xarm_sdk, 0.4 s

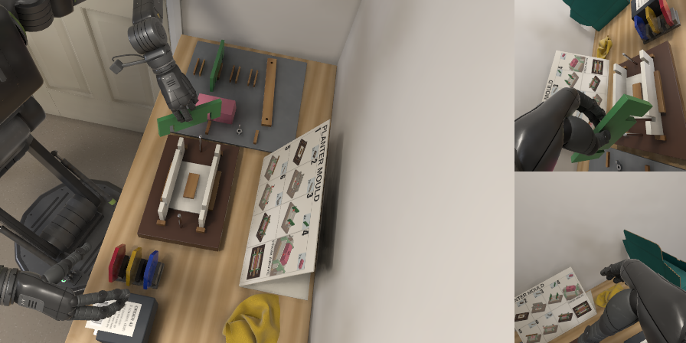R 533 -195 384, 30 82 -48, 94 -33 3, 96, tips 15 -12 123, 21 106 124, 4 106 125, -13 107 122, -28 104 102. L 399 267 235, 18 23 -96, -79 62 0, 8, tips 16 -35 124, 23 -59 125, 6 -57 125, -10 -42 56, -22 -42 51. Base. Camera 807 -282 1151, -15 47 -87, 88 46 10
right.set_servo_cartesian([533.5, -195.2, 384.4, 176.2, -61.1, 74.1])
right.set_gripper_position(850)
right.move_thumb(15.0, -11.9, 123.1)
right.move_index(21.1, 105.6, 124.2)
right.move_middle(4.0, 106.2, 125.3)
right.move_ring(-12.5, 106.7, 121.6)
right.move_little(-28.1, 104.4, 102.2)
left.set_servo_cartesian([399.0, 267.1, 234.5, -180.0, 16.7, -128.2])
left.set_gripper_position(69)
left.move_thumb(15.7, -35.1, 124.0)
left.move_index(22.9, -58.5, 125.1)
left.move_middle(6.4, -57.3, 125.4)
left.move_ring(-9.8, -42.0, 56.3)
left.move_little(-22.2, -42.2, 50.8)
base.move(0.0, 0.0, 0.0)

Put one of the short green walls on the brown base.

right.set_servo_cartesian([533.6, -195.6, 384.3, 176.2, -61.1, 74.2])
left.set_servo_cartesian([444.4, 174.4, 221.2, -179.9, 16.9, -144.6])
left.set_gripper_position(0)
left.move_thumb(16.4, -44.8, 121.1)
left.move_index(22.3, -54.7, 123.9)
left.move_middle(6.0, -51.0, 122.5)
left.move_ring(-9.9, -42.2, 56.2)
left.move_little(-21.9, -42.3, 50.7)
base.move(0.0, -0.1, 0.0)
